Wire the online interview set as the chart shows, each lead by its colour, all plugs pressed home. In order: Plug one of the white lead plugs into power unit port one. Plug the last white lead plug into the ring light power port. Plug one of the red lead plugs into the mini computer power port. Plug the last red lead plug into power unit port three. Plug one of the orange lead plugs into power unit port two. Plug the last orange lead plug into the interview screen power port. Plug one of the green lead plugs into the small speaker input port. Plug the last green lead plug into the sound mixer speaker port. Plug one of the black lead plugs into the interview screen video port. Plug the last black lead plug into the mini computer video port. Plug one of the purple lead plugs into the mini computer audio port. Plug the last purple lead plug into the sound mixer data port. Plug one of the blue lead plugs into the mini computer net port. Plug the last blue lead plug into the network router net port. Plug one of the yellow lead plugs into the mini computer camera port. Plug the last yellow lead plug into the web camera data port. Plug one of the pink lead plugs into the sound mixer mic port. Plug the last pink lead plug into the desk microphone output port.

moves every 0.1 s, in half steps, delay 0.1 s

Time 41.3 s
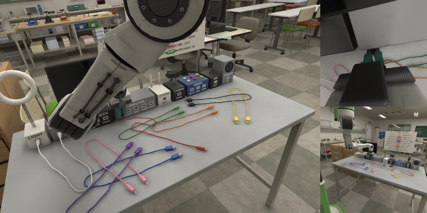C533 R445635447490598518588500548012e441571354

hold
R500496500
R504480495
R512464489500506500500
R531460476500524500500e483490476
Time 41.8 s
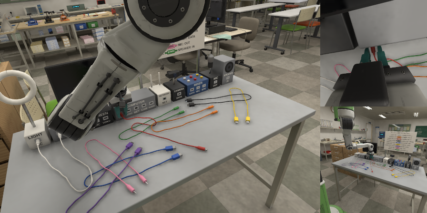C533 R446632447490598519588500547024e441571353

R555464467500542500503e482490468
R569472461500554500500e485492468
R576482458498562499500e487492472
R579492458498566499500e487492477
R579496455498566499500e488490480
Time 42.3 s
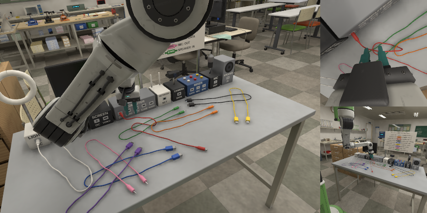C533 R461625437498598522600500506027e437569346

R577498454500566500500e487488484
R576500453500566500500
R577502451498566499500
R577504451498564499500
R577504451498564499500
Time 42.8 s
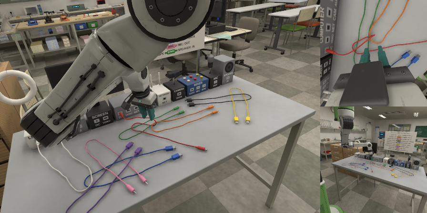C533 R482625425511598519585500448027e434566343

R576504453498564499500
R576504453500566500500
R575504450500566500500
R577504451500564500500
R576504453498564499500
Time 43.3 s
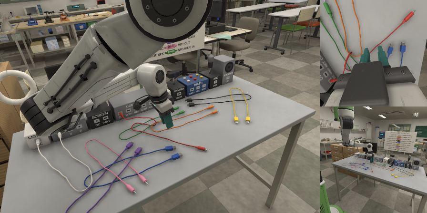C533 R502627412519598509541500409027e432563348

R574504452498564499500
R574506452500564500500
R573512453500564500500
R568518457500560500500
R553518465500548500500
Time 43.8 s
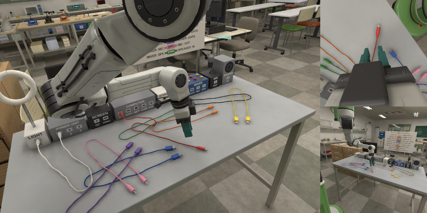C533 R521629400521598497484500401027e435561362

R540516473500536500500
R525510484500524500500
R515506491500514500500
R507502495
hold
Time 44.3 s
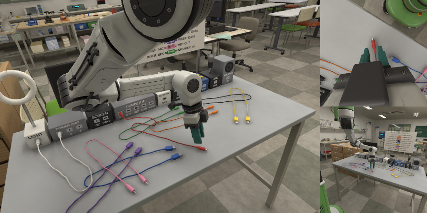C533 R529632395519598492460500409027e441562372

hold
hold
R500514500500502500495
R501530498
R503540500500502500500
R500540500
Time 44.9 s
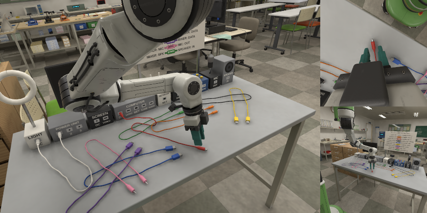C533 R529635394519598492459500409027e442563371

R500534500
R500526500
R500516500
hold
hold
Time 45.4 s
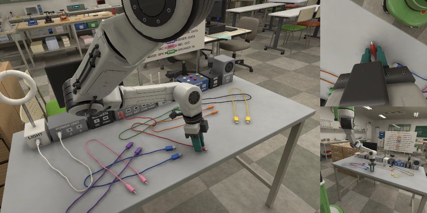C533 R529643394519598492458500409022e443566370

R500498500500500500478
hold
hold
hold
hold
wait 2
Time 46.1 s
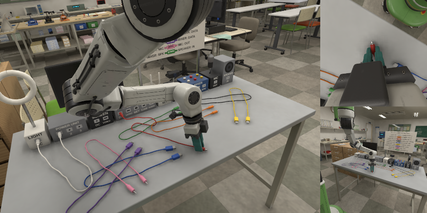C533 R529643394519598492458500409012e443566370

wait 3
R500482500
R496462499500498500500
R478442503500484500500
R457432506500468500500
R432436512498452499500
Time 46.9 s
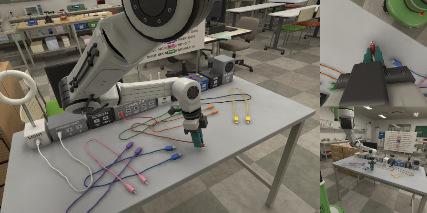C533 R528636395519598493463500407012e440563369

R415450514498442499500
R401470516500438500500
R395484516499438502500
R391494518499438502500
R388498519500438500500
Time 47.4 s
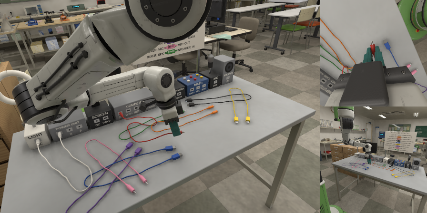C533 R505625398521598503512500401012e427556348

R388500519500436500500
R390502517500436500500
R390502517500438500500
R388500519502438501500
R388500519502438501500
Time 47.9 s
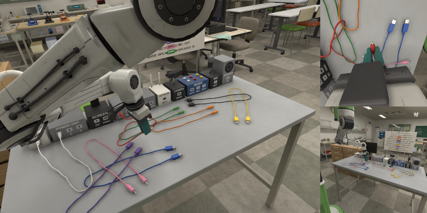C533 R476625403517598513565499424012e424553325

R388500519502438501500
R390500517500438500500
R391500518500438500500
R391500518499436502500
R388500519500436503500
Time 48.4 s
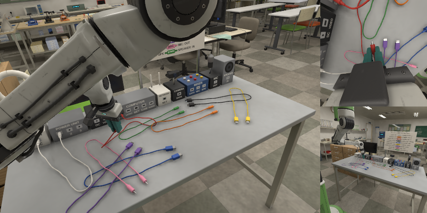C533 R446625408507598521596499471012e426555316

R388500519502438501500
R391500518502438501500
R397502518502442501500
R407504518500448503500
R425516520499460502500
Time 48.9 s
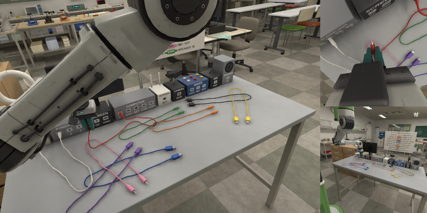C533 R417625413495598521596499527012e428557318

R444530522500472500500
R467536522502486501500
R484534520
R492526517
R496516512
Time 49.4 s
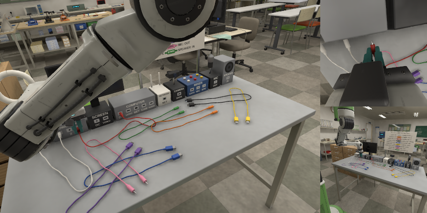C533 R404633418490598519588500548012e428560327

R499508504
hold
hold
hold
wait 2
R502498504
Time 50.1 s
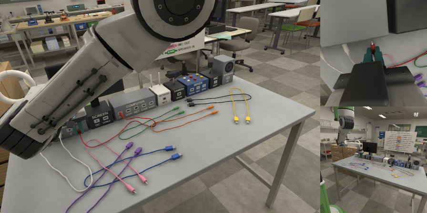C533 R403635419489598519588500548012e429561329

R505498509e494492511
R506498512499500502500e494492513
R503500510
R498500509
R497498508
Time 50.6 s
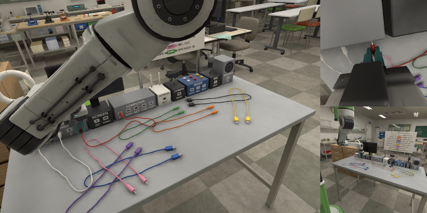C533 R404635421489598519588501548012e428560331

R497498508
R497500508
R497498510
R496498512
R494498513
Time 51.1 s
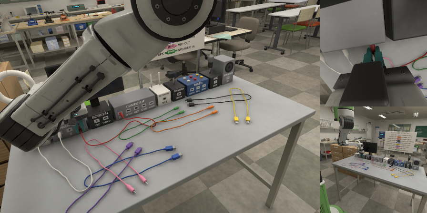C533 R403635423489598518588501548012e428559333

R494500513
R493500515
R493500515
hold
hold
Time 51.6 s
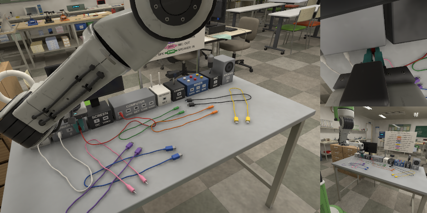C533 R402635424489598518588501548012e427559335

R498500506
R499500504
hold
hold
R500500503503500500510
R502500501503500500512
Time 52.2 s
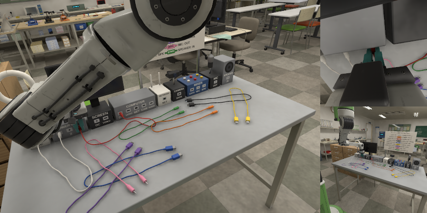C533 R402635424489598518588501548012e428559335

hold
hold
hold
R501498498
hold
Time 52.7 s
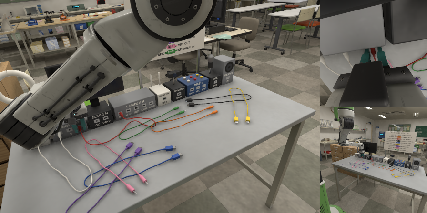C533 R403635424489598519588500548024e428559335

R501496498
R504482495
R513464487498506499503
R538458474497522498500
R564462464494538498500e489482456
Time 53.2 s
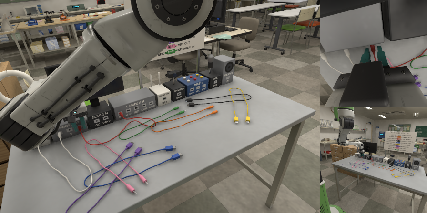C533 R404631423490598519589500546024e427558332

R588474463492552497500e489482463
R600484470490562497500
R609496485488566498500
R612502500488566498500
R614508514488566498500
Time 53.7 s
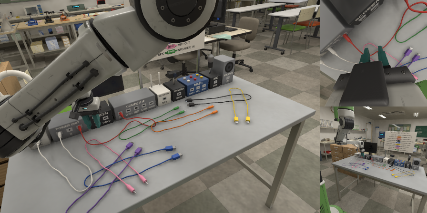C533 R426625416499599515600501501027e425555325

R613510521489566501500
R613512525489564504500e498490580
R611514524491564505500e503492587
R601518524492560504500e510498584
R589522520495552503500e516504576
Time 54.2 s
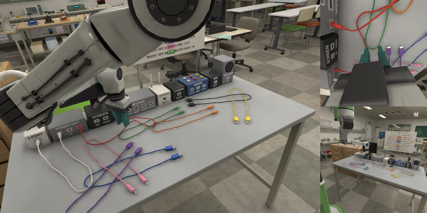C533 R456628421502600504583500445027e424553343

R564520515496538505500
R541516509498524503500
R520508503499512502500
R507502501500504500500
hold
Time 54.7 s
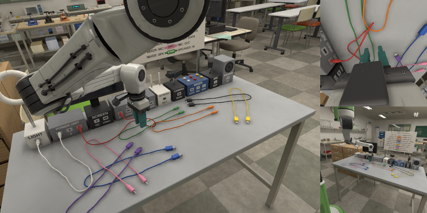C533 R471633424500600500562500422027e428554356

hold
hold
R499512507500492500493
R498526512500486500500
R498538512500488500500
R499542507500492500500
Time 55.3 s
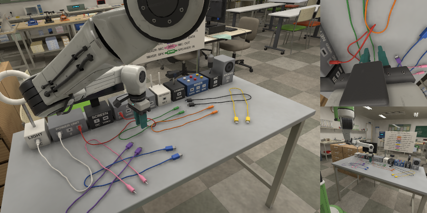C533 R471635425500600500566500425026e429556357

R500540503
R500532500
R500518500
hold
hold
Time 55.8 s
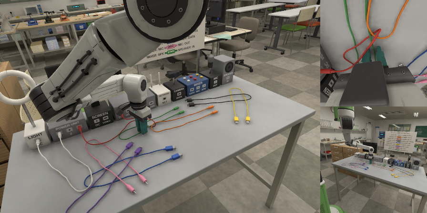C533 R471644426500600500569500427019e432560358

R500500500500498500480
hold
hold
hold
hold
hold
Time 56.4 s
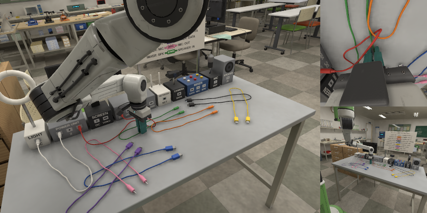C533 R470644426500600500569500428005e432560357

hold
hold
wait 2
R500480497
R497458495
R492430494
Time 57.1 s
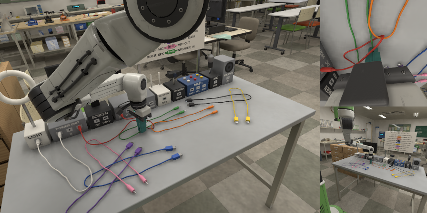C533 R470642426500600500569500428003e432560357

R491412493e469456494
R489402491
R490400490
R492402491
R493404492
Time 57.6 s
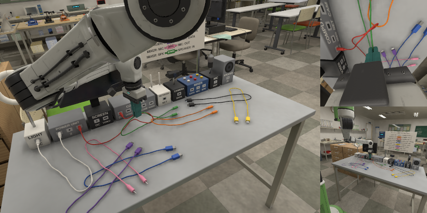C533 R468618424500600500569500428003e425549355

R495418496
R497432498e485462506
R498438499
R499438502
R500438503
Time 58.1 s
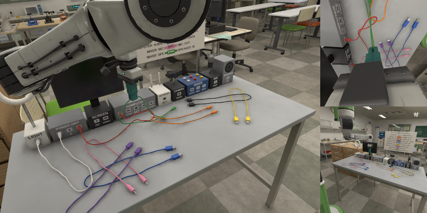C533 R467598423500600500569500428003e420539355

R500440503
R500440503
R502440501
R502438504e493464512
R502440504e493462512
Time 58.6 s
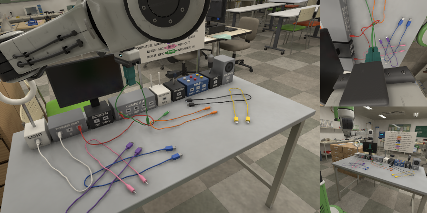C533 R467582424500600500569500428003e418532358

R500448503
R502460501
R502476501
hold
hold
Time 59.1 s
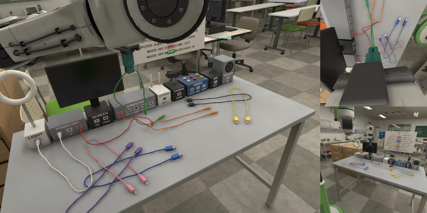C533 R467572424500600500569500428003e417525360

hold
hold
hold
hold
hold
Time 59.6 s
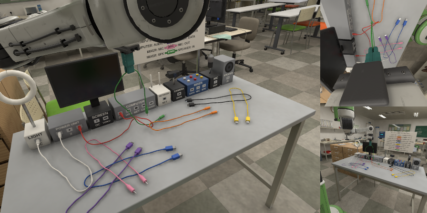C533 R467572424500600500569500428003e417525360

hold
hold
hold
hold
hold
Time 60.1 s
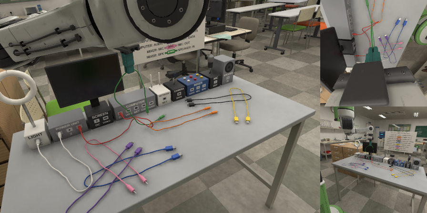C533 R467572424500600500569500428003e417525360

hold
R510502490500508500500
R523504480500514500500
R542508467500522500500
R556512458500530500500
